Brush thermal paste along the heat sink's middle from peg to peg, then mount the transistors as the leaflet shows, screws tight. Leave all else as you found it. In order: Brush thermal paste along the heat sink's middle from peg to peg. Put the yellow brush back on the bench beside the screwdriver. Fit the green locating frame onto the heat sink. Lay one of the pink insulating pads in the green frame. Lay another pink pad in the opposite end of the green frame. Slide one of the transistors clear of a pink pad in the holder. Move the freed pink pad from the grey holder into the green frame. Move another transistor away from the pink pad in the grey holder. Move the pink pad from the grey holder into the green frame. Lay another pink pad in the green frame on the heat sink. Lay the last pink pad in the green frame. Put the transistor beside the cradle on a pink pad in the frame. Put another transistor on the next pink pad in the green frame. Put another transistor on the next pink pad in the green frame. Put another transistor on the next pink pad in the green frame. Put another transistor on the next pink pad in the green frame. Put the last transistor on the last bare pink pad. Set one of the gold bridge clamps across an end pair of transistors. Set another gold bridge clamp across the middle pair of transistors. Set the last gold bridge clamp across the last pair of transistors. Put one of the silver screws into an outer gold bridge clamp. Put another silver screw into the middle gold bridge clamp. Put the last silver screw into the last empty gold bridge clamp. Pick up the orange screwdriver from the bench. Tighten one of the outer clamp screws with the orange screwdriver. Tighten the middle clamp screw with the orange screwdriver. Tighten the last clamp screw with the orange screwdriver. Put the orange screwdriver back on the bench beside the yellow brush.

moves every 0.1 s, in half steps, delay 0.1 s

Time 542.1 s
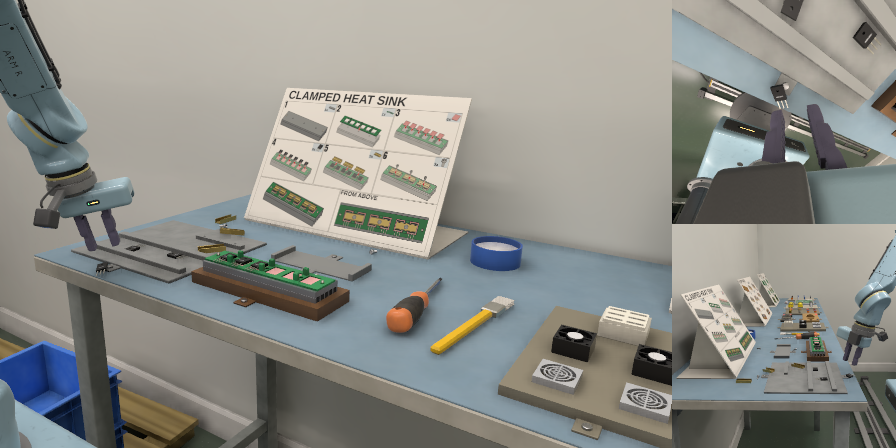C516 R404570464517597517596480518024e396462399

R494510502
R500508500
R502506500
hold
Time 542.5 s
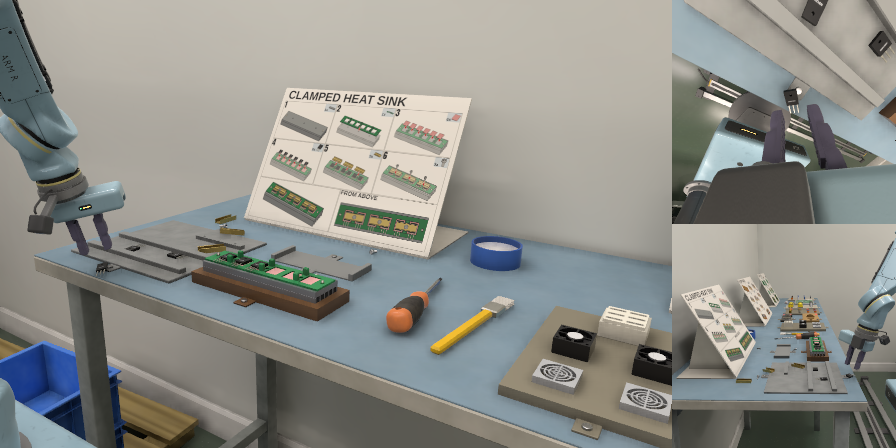C516 R403572465517597518596480519024e397462400

hold
hold
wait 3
R502506502
R502512504500500502500
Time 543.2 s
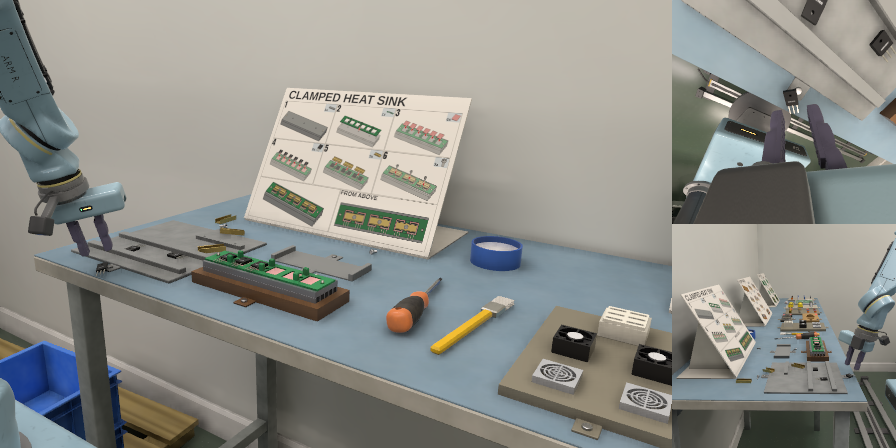C516 R403573465517597518596480519024e397462401

R504522504498498504500
R506526504498498506500
R506524504
R504516504
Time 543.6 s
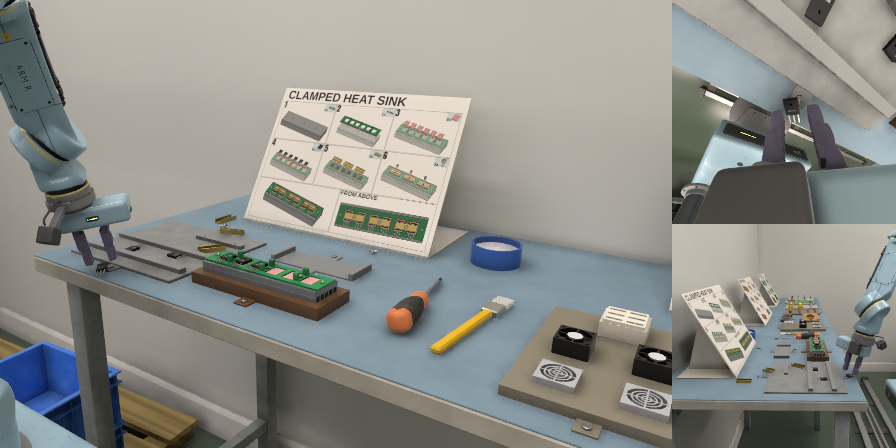C516 R404578466513598517596483520024e400464406

R502512502
R500508502
hold
hold
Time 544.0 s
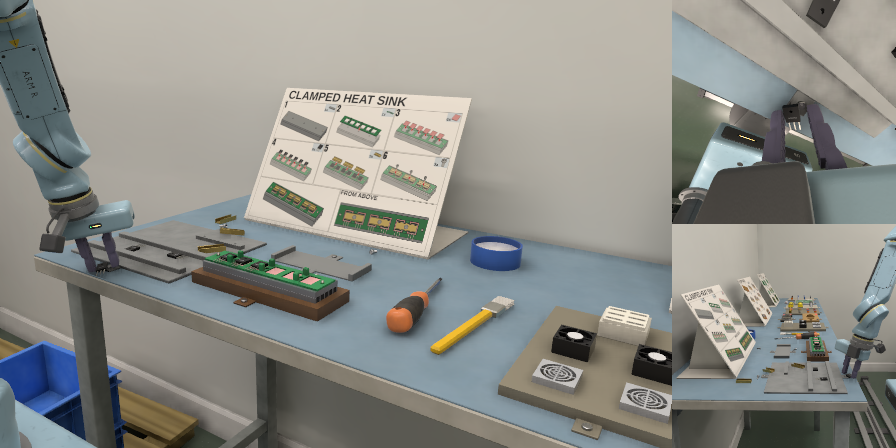C516 R404579466513598517596483520024e400464408

hold
R500500500500500500488
hold
hold
hold
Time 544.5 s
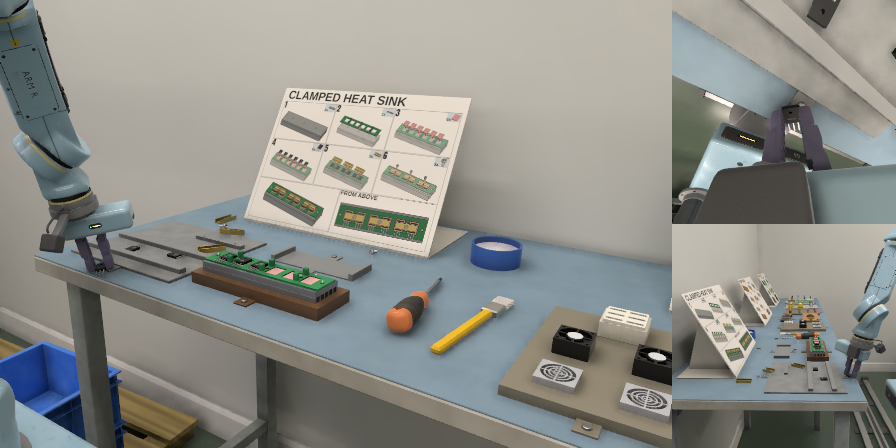C516 R404579466513598517596483520016e400464408

hold
R500500500500500500495
hold
hold
R500488500
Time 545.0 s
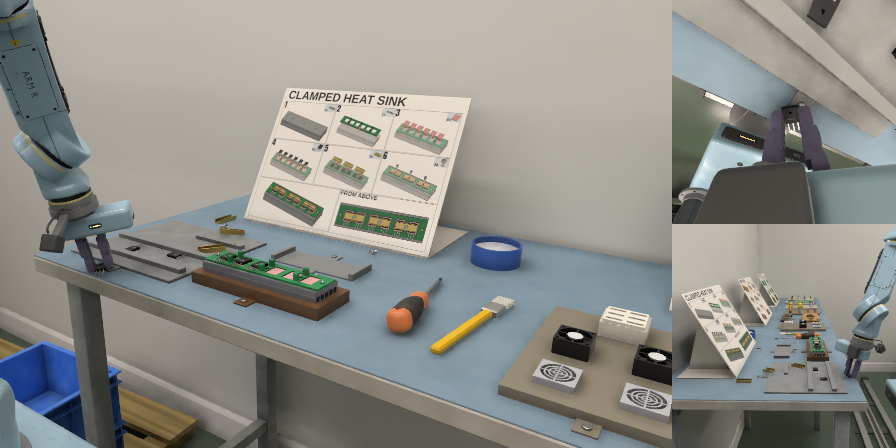C516 R404579466513598517596483520015e400464408

R500474498
R502458494500502502500
R508450492500504502500
R530460489498510502500
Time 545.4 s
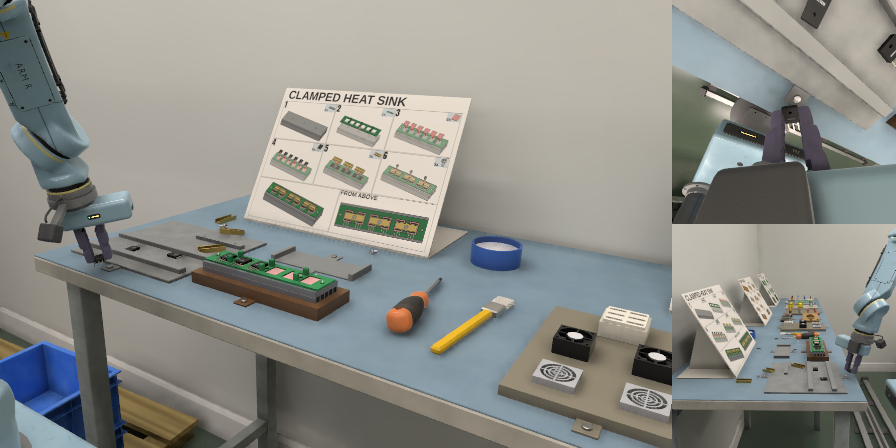C516 R405573465513598517597484519015e397462400

R554478485496516504500
R580488479494524506500
R598490474494532506500
R606490474494536506500
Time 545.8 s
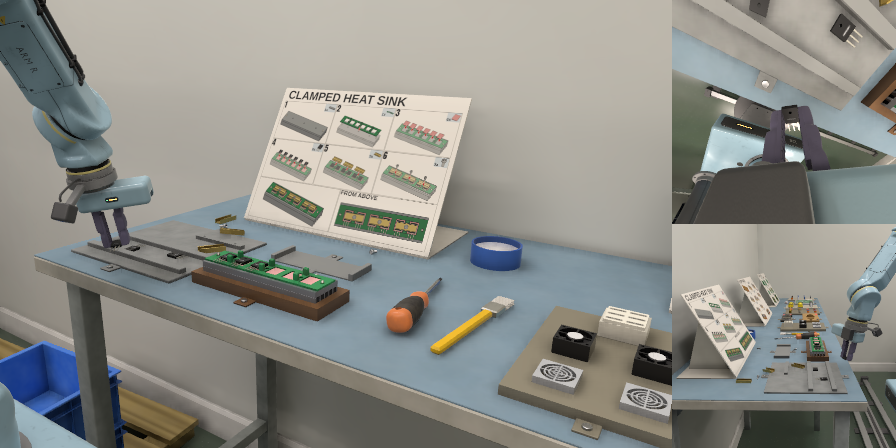C516 R418568461512599512599487505015e399462396

R610490472494536506500
R610490472494536506500
R613492470494536508500
R613490470494536508500
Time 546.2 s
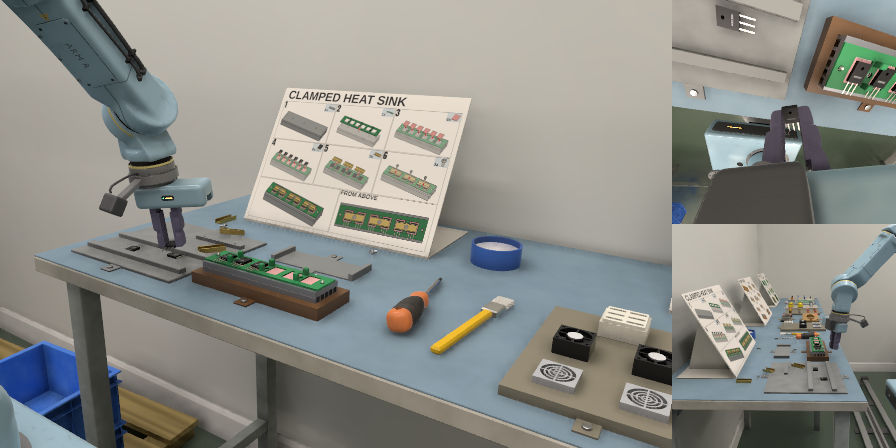C516 R442566455509599505597493478015e406463398

R610490472496536508500e556512511
R604490474496534508500
R596492474498532508500
R574498481498524506500
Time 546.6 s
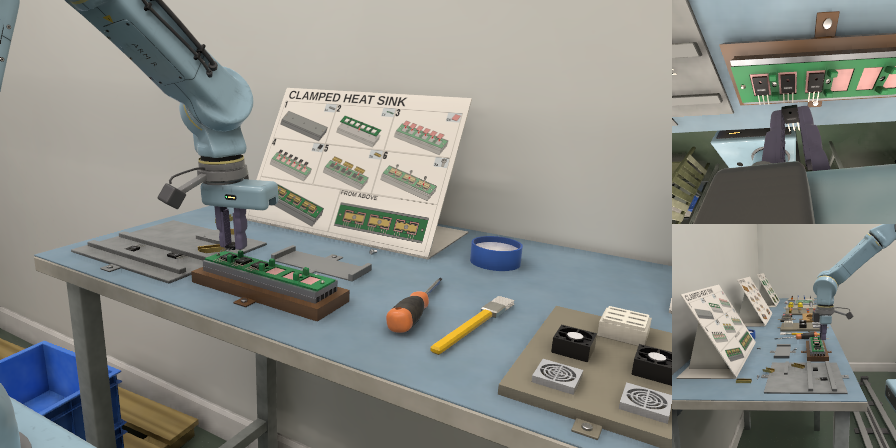C516 R465563449503600500589498454015e418466401

R554506487498518504500
R528514494
R512520496500504500500
R502518500
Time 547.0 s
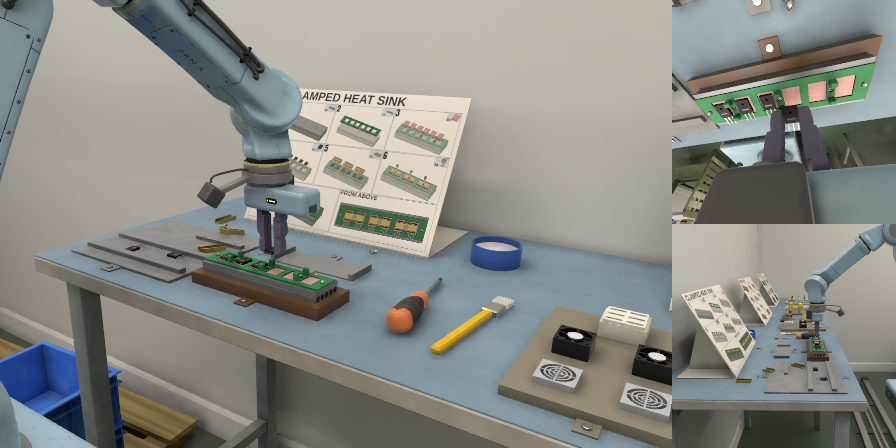C516 R475565446500600499583500444015e424467402

R500512500
hold
R500502500
hold
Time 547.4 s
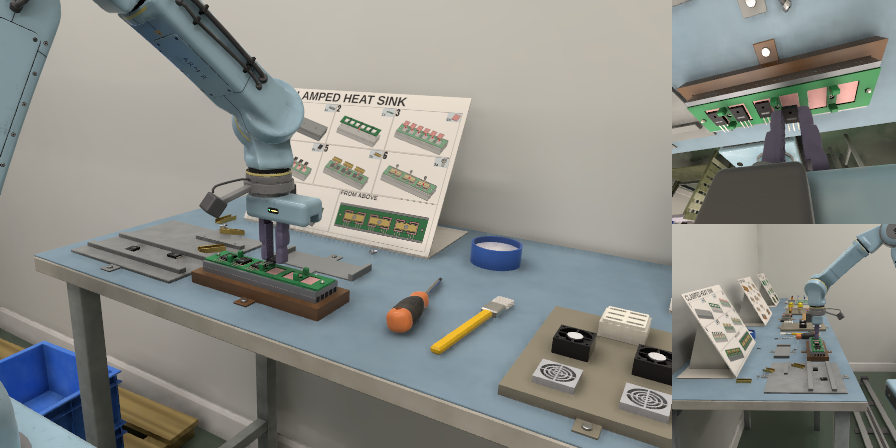C516 R475568446500600499583500443015e425468403

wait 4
R500502500502500502500
R500504500502498504500
R500506500502498506500
R500506502502498506500
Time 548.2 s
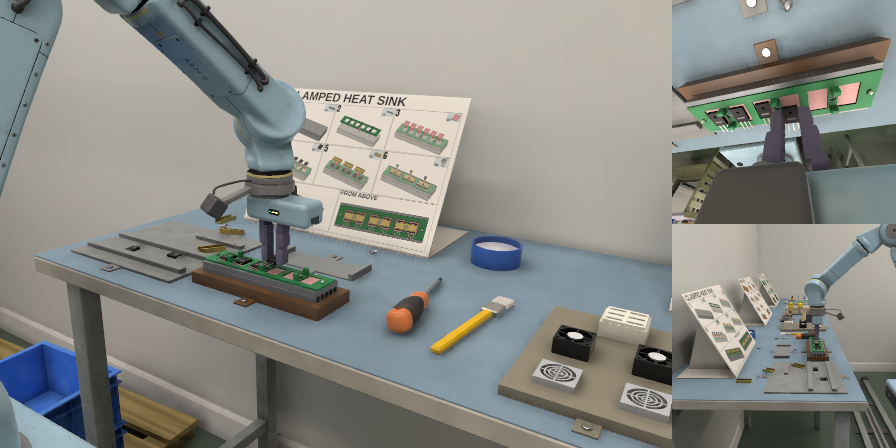C516 R475568446498600500583502444015e426469403

R502508500
R500508500
R500508500
R500508500
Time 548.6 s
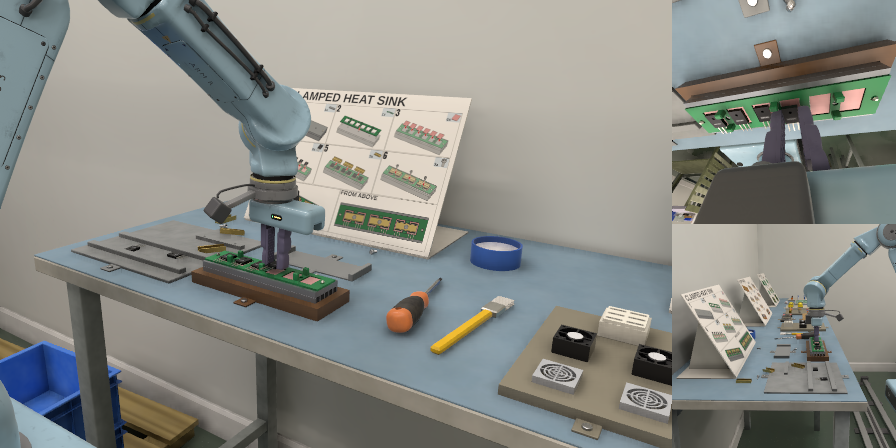C516 R475570446496600501583504445015e428469404

R500508500
hold
R500502500
hold
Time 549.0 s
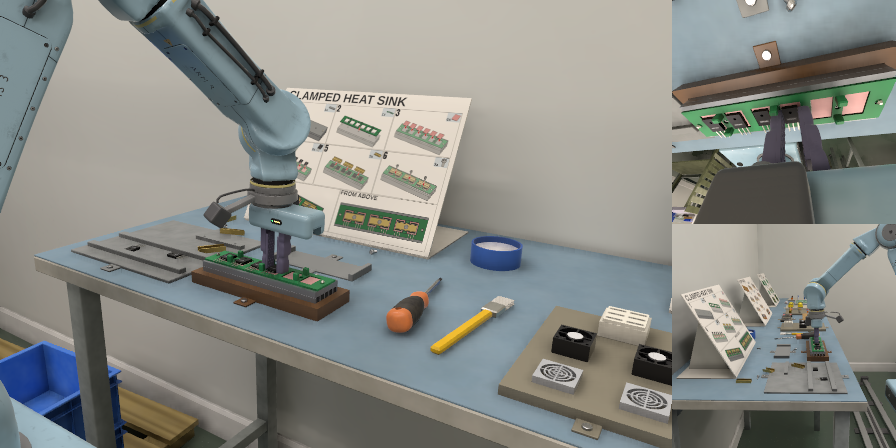C516 R475571446496600501583504445015e428469404

hold
R500500500500500500510
R500500500500500500505
hold
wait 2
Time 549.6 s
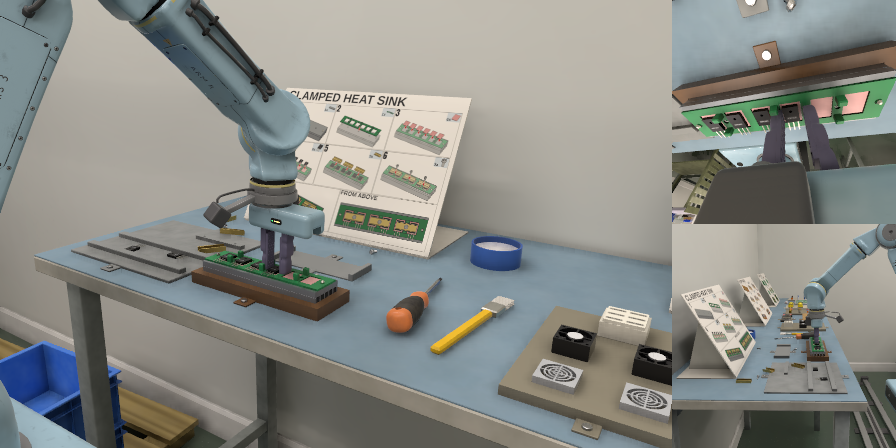C516 R475571446496600501583504445020e428469404

hold
R500492500
R498482500
R496470502
R492464506500500500504
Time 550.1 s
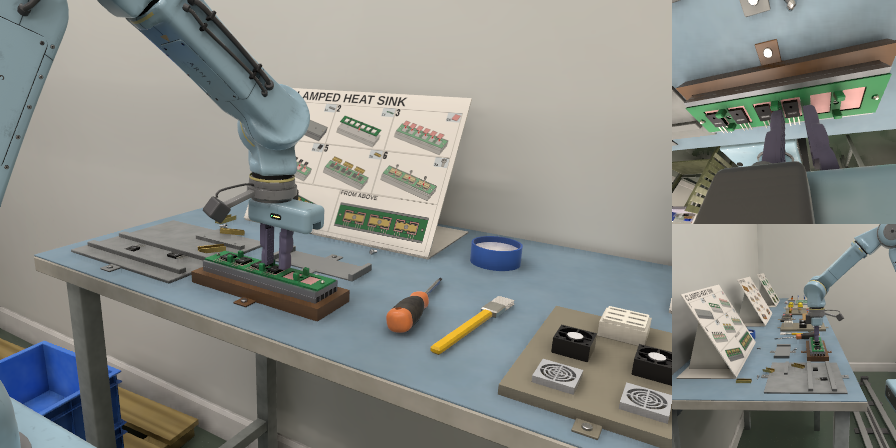C516 R475567446496600501583504445020e426468403

R478474514
R460492525500498500500
R437502541500496500500
R421506551500496498500
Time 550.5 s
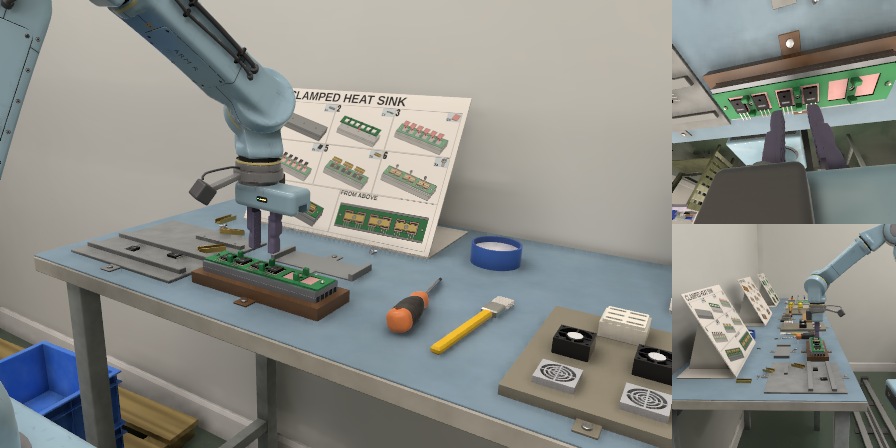C516 R467564452496600501584504446024e421467403

R409508556500496498500
R407508558500494498500
R405508560
R405508558500496500500
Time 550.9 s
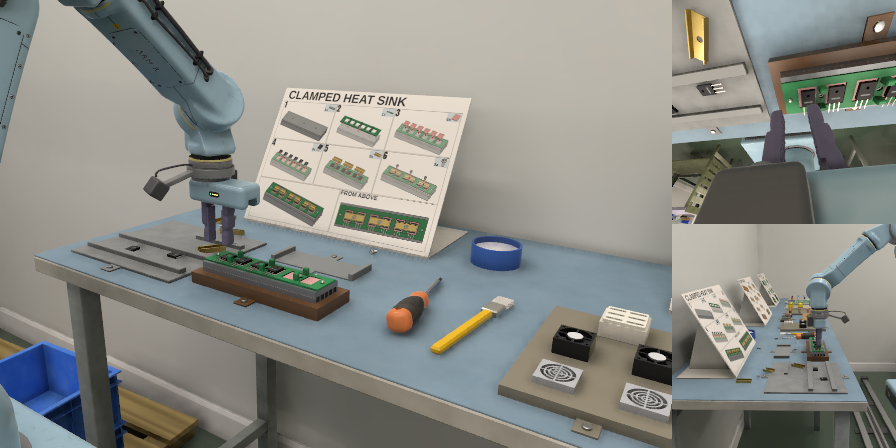C516 R447566465498600501586502449024e415466407

R403508560500494500500
R407508558500494498500
R407508558502496498500
R407508558502496498500
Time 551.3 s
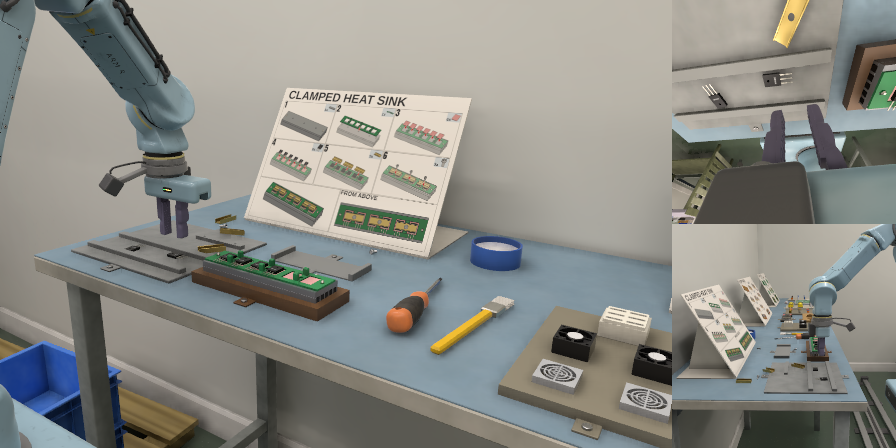C516 R426568478499600501588501452024e411467414

R417506553500496500500
R429506545500496500500
R449506533
R468506519500498500500
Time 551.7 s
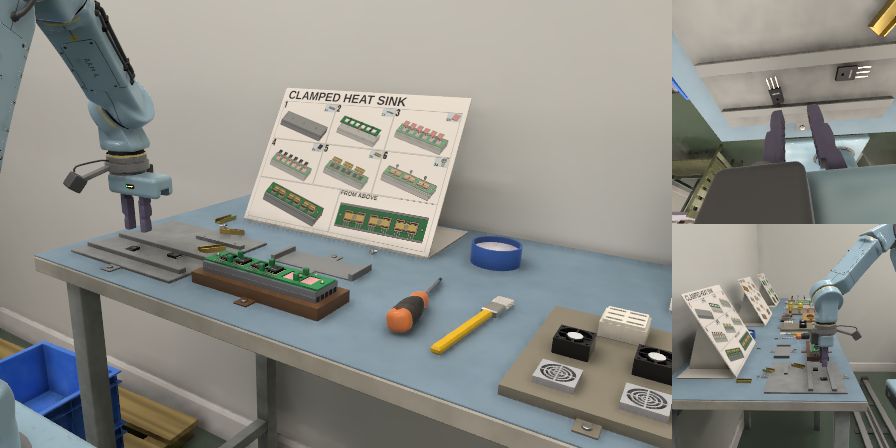C516 R411569488500600501589500454024e407470421

R486508508
R496510502
R500508500
hold
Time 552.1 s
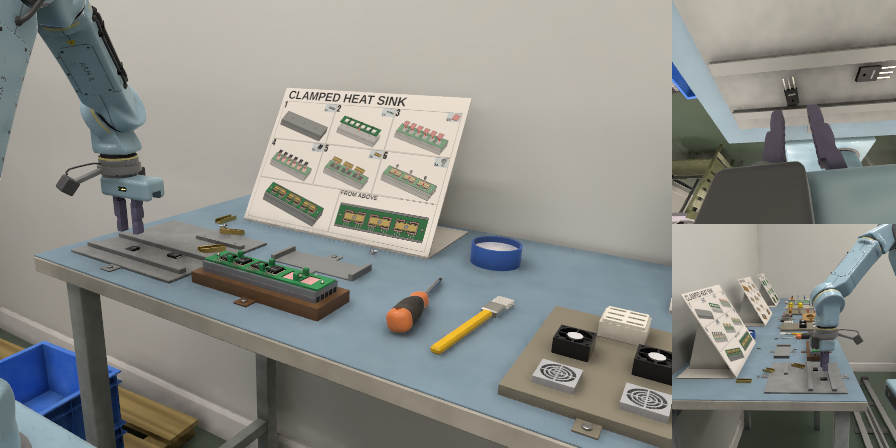C516 R409571489500600501589500455024e407470423

hold
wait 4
R500508500
R502514500500498500500
R502522500
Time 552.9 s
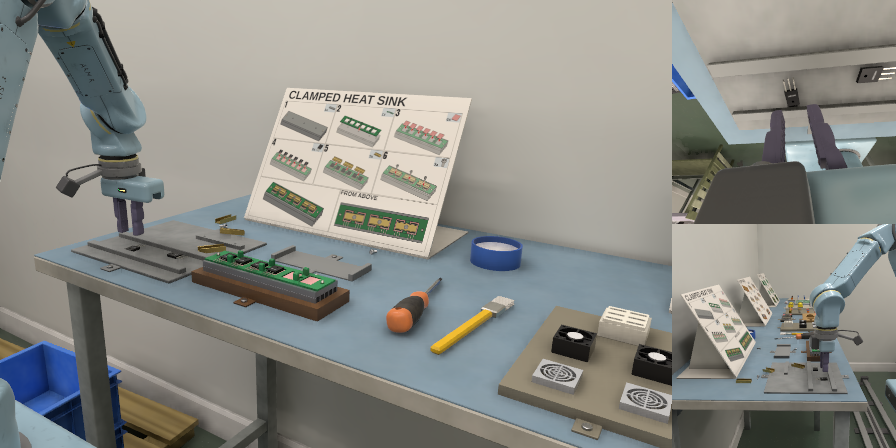C516 R409572489500600501589501455024e408471424

R502526500498498500500
R500526500
R500520500
R500512498
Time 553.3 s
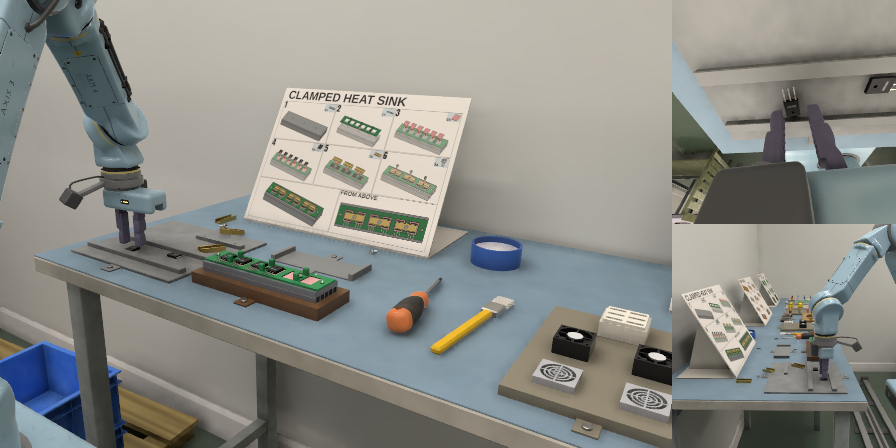C516 R409577489500600500590500456024e409473427

R500508498
hold
hold
R502500502500500498488
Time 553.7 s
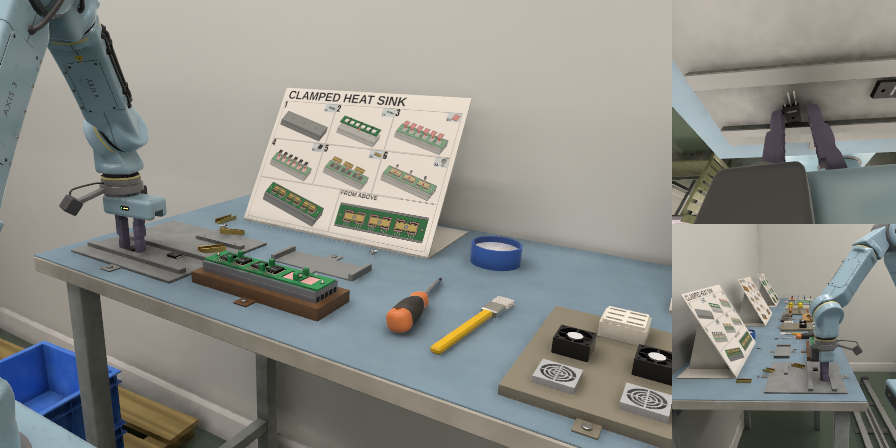C516 R409579489500600500590500456024e409473428

hold
R500500500500500500500
hold
hold
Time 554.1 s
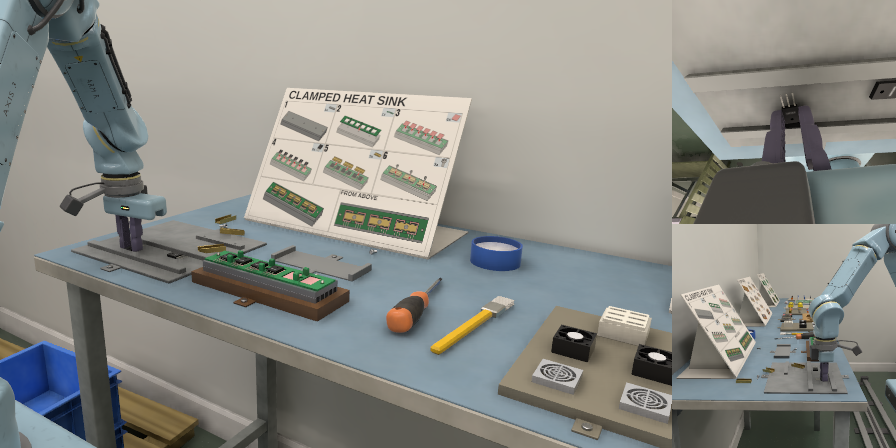C516 R409579489500600500590500456015e409473428

R500500500500500500495
hold
hold
R500488500
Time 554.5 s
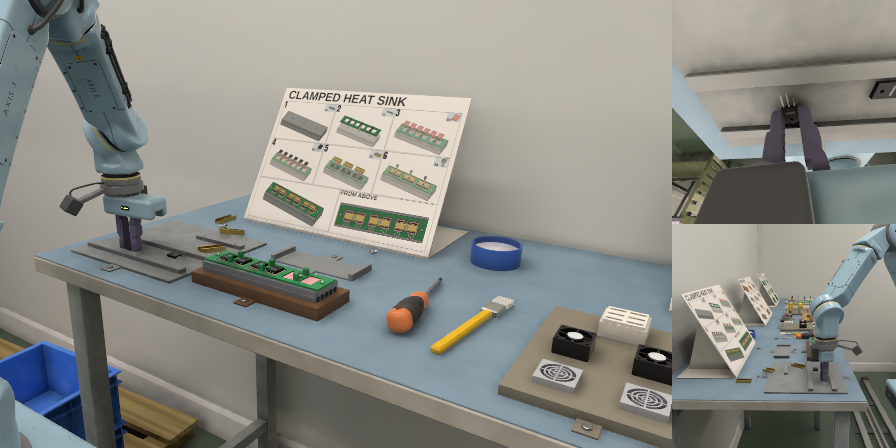C516 R409579489500600500590500456015e409473428

R500474500
R502458498500502500500
R506452494500508500500
R518462486500524500500
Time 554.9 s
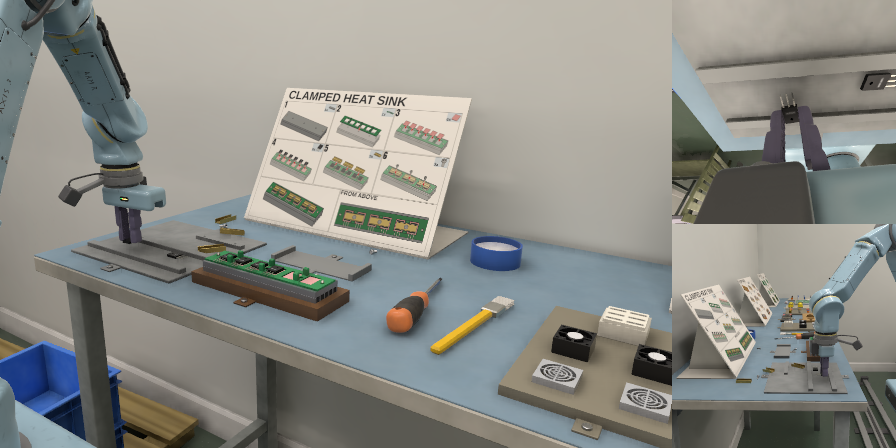C516 R410572489500600500589500455015e407470423

R532478481500542502500
R548490471500560502500
R563492461500574500500
R569494455500582500500
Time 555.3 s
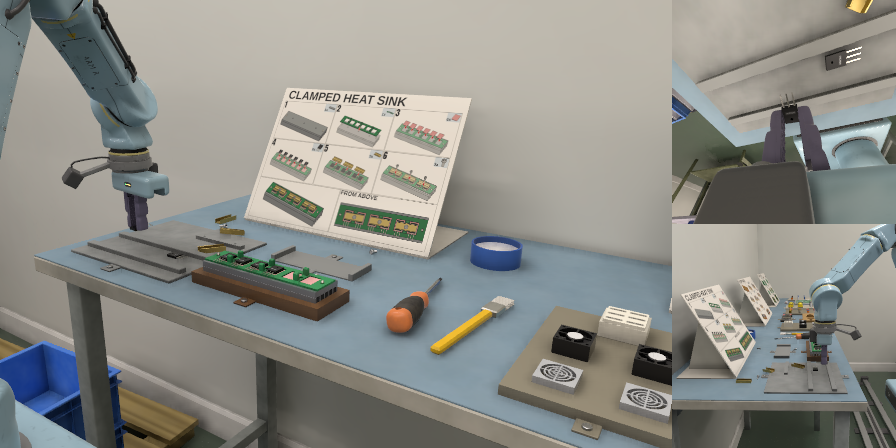C516 R418567483500600500567500426015e407468417

R571496455500586500500
R571496455500588500500
R571496455500588500500
R571494455500586500500
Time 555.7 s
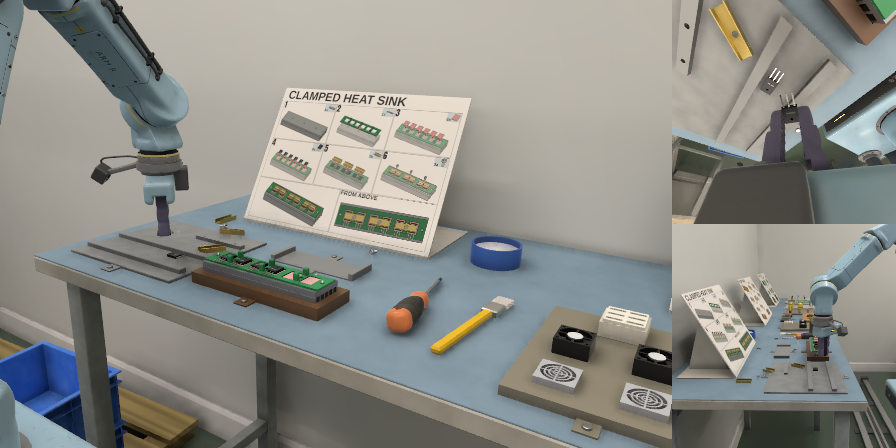C516 R433566473500600500507500400015e408466412

R573494455500586500500
R571496455500586500500
R571496455500588500500
R571494455500588500500
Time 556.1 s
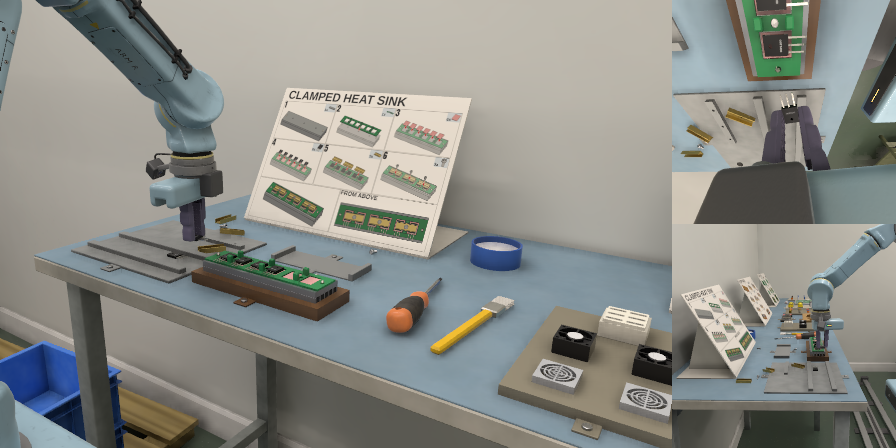C516 R447565464500600500451500413015e409466410

R571494455500588502500
R573496453500588502500
R573496455500586500500
R571494455500586500500
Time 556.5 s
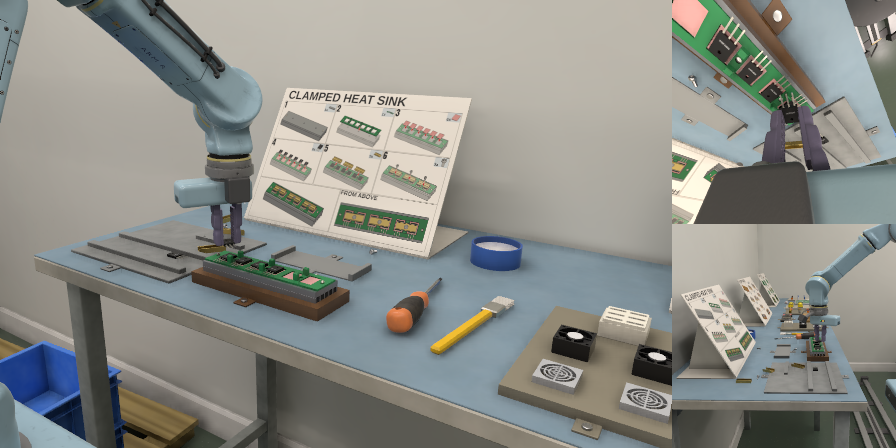C516 R464564453499600500405499470015e413467410

R569494455500586500500
R567496457500582498500
R561498461500574498500e526508504
R546500471502558500500
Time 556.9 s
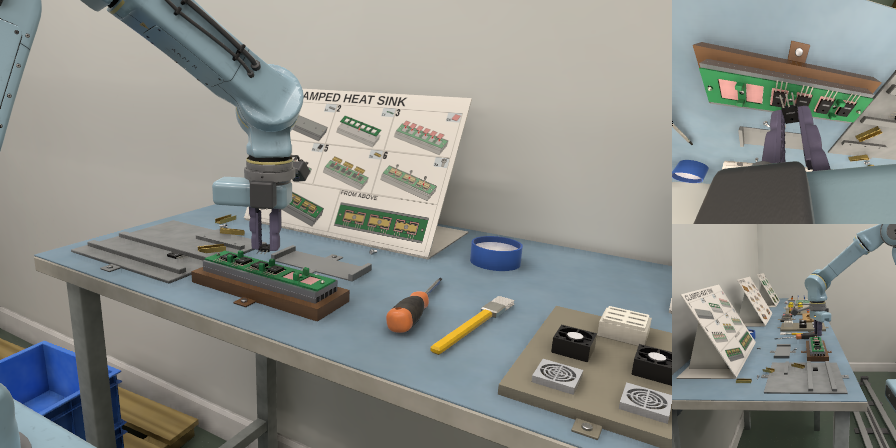C516 R479563443500600500405500532015e418468411

R534508479502540500500
R518516490500520500500
R508520496500508500500
R500518500
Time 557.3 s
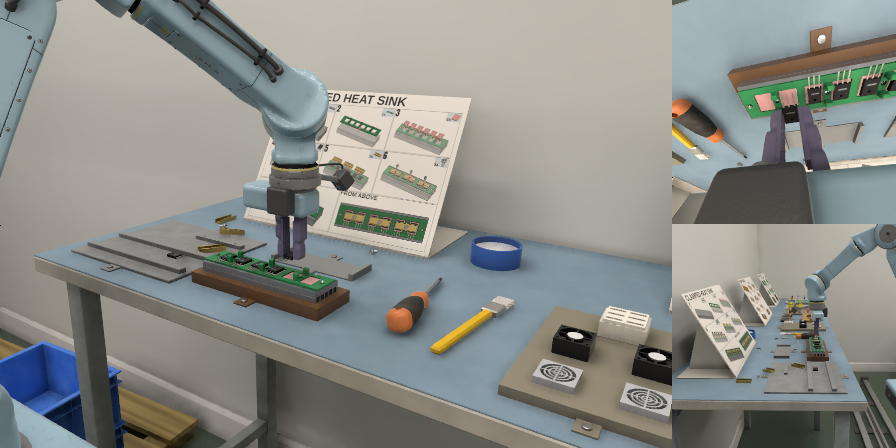C516 R485565439499600500417499556015e422470413

R498512500
hold
hold
R500500500
